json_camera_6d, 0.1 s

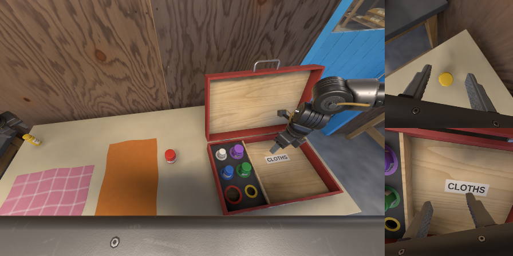R 370 83 616, 0 58 81, 87 -40 29, 57. L -832 12 675, -41 28 87, 59 -65 48, 58. Base. Head 0 54. Camera 674, 0 -59 -81
{"right": {"position": [0.370, 0.083, 0.616], "rotation": [-0.495, -0.705, 0.508, 0.869, -0.401, 0.290], "gripper": 0.057}, "left": {"position": [-0.832, 0.012, 0.675], "rotation": [-0.701, -0.706, -0.102, 0.587, -0.652, 0.480], "gripper": 0.058}, "base": [0.000, 0.000, 0.000], "head": [-0.001, 0.943]}

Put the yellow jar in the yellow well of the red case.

{"right": {"position": [0.371, 0.083, 0.616], "rotation": [-0.495, -0.705, 0.508, 0.869, -0.401, 0.291], "gripper": 0.057}, "left": {"position": [-0.830, 0.019, 0.683], "rotation": [-0.700, -0.707, -0.102, 0.588, -0.651, 0.480], "gripper": 0.058}, "base": [0.000, 0.000, 0.000], "head": [0.000, 0.942]}
